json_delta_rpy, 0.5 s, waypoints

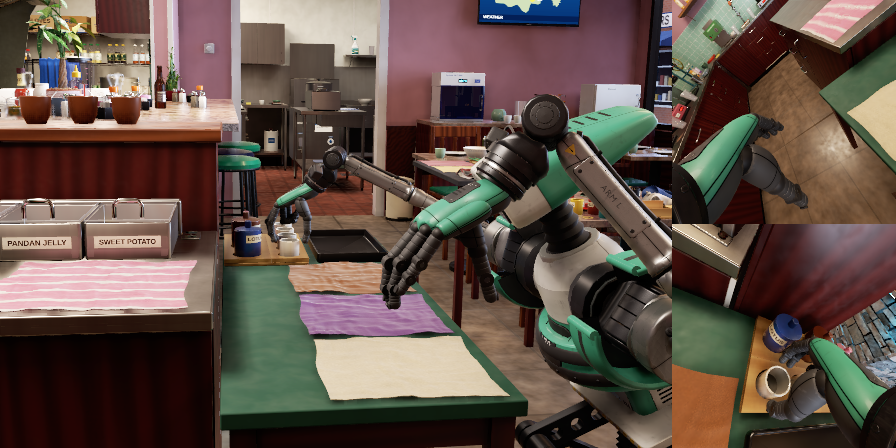R 578 -638 60, 1 2 -100, 94 -35 0, 60, tips 15 9 124, 24 84 126, 7 84 126, -10 40 66, -21 39 60. L 479 357 195, 1 0 -100, -100 0 -1, 96, tips 15 12 123, 21 -106 124, 4 -106 125, -13 -107 122, -28 -104 102. Base. Camera 715 1188 432, -13 -97 -18, -99 13 2

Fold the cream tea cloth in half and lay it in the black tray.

{"right": {"position": {"x": -15.6, "y": 31.7, "z": 30.2}, "rotation": {"roll": 0.0, "pitch": 0.1, "yaw": 3.2}, "thumb": {"thumb_x": 0.1, "thumb_y": 0.4, "thumb_z": 0.0}, "index": {"index_x": 0.0, "index_y": 0.2, "index_z": 0.0}, "middle": {"middle_x": 0.0, "middle_y": 0.2, "middle_z": 0.0}, "ring": {"ring_x": 0.0, "ring_y": 0.1, "ring_z": -0.5}, "little": {"little_x": 0.2, "little_y": -0.1, "little_z": 0.0}}, "left": {"position": {"x": 0.1, "y": 0.2, "z": -0.2}}, "base": {"forward": 0.0, "left": -0.2, "turn_left": 0.0}}
